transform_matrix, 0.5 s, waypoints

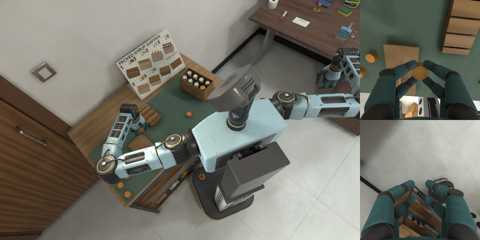R 189 -646 170, 0 0 -100, -95 32 0, 20, tips 19 -18 131, 19 18 131, -19 18 131, -19 -18 131. L 370 384 127, 0 1 -100, 49 -87 -1, 11, tips 19 14 130, 19 -13 131, -19 -13 130, -19 13 130. Base. Camera -213 237 1148, 47 -7 -88, -36 -93 -12
right matrix: -0.316 -0.949 -0.004 0.189 -0.949 0.316 -0.002 -0.646 0.003 0.003 -1.000 0.170; gripper: 0.020; thumb: 0.019 -0.018 0.131; index: 0.019 0.018 0.131; middle: -0.019 0.018 0.131; ring: -0.019 -0.018 0.131
left matrix: 0.873 0.488 -0.001 0.370 0.488 -0.873 0.006 0.384 0.002 -0.006 -1.000 0.127; gripper: 0.011; thumb: 0.019 0.014 0.130; index: 0.019 -0.013 0.131; middle: -0.019 -0.013 0.130; ring: -0.019 0.013 0.130
base: 0.000 0.000 0.000

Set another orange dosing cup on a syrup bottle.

right matrix: -0.316 -0.949 -0.003 0.189 -0.949 0.316 -0.002 -0.647 0.002 0.002 -1.000 0.169
left matrix: 0.873 0.487 0.000 0.436 0.487 -0.873 0.000 0.183 0.000 0.000 -1.000 0.153; gripper: 0.000; thumb: 0.019 0.009 0.128; index: 0.019 -0.004 0.127; middle: -0.019 -0.004 0.127; ring: -0.019 0.005 0.127
